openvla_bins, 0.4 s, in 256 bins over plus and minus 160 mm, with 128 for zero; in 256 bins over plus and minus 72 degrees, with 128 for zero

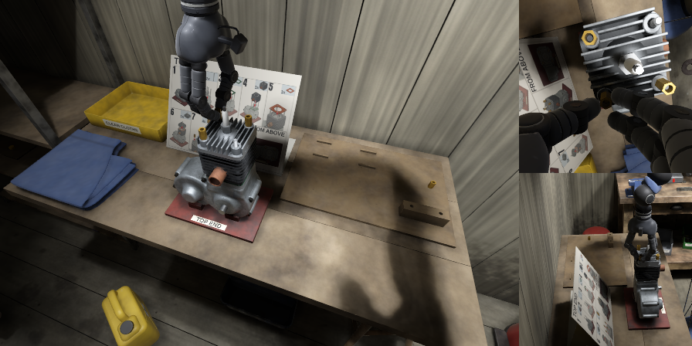R -95 -142 543, 0 68 73, -59 59 -55, 9, tips 0 -17 176, 15 15 178, -15 14 178. Base. Camera 606, 0 -68 -74

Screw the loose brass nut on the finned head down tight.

128 128 128 128 117 116 5 128 130 128 128 127 128 128 127 128 128 128 128
